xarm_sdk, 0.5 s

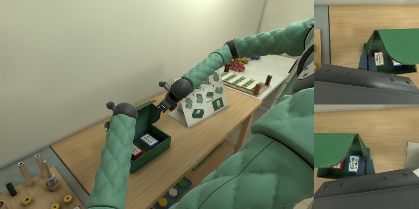R 656 -76 181, 57 1 -82, 6 -100 3, 2. L 709 176 181, 51 -23 -83, -46 -89 -4, 2. Base. Camera 179 661 770, 47 -71 -53, -83 -56 2
right.set_servo_cartesian([656.5, -76.4, 181.0, 177.9, -34.9, 4.7])
right.set_gripper_position(17)
left.set_servo_cartesian([709.4, 176.2, 181.4, -177.4, -34.2, -28.7])
left.set_gripper_position(17)
base.move(0.0, 0.0, 0.0)

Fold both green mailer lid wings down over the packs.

right.set_servo_cartesian([644.4, -54.9, 168.9, 181.8, -43.3, -17.7])
right.set_gripper_position(2)
left.set_servo_cartesian([690.1, 161.2, 169.1, -181.7, -43.0, -6.2])
left.set_gripper_position(3)
